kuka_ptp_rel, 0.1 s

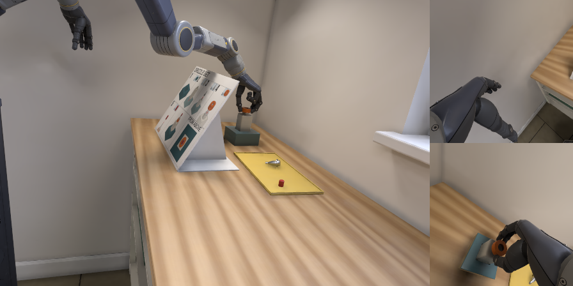R joints 7 48 -2 36 -27 -60 55, 674 -339 973, 0 1 -100, 64 -77 -1, 29, tips 14 25 124, 24 68 125, 7 69 125, -10 41 57, -21 40 52. L joints 62 43 -93 131 11 -109 70, 386 199 1131, 0 0 -100, -91 -42 0, 96, tips 15 12 123, 21 -106 124, 4 -106 125, -13 -107 122, -28 -104 102. Torso joints 789. Base. Camera -421 -699 1184, 88 38 -30, 43 -90 12

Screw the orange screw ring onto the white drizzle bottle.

R: PTP_REL {A1 -0.75, A2 2.24, A3 -0.12, A4 -3.83, A5 -1.68, A6 -1.74, A7 5.69}
R: GRIP(14.8)
R: SET_thumb({thumb_x -1.3, thumb_y -5.7, thumb_z 1.2})
R: SET_index({index_x 0.5, index_y 2.2, index_z 0.6})
R: SET_middle({middle_x 0.1, middle_y 2.4, middle_z 0.9})
L: PTP_REL {A1 0.01, A2 -0.01, A3 -0.04, A4 0.09, A5 -0.04, A6 -0.07, A7 0.04}
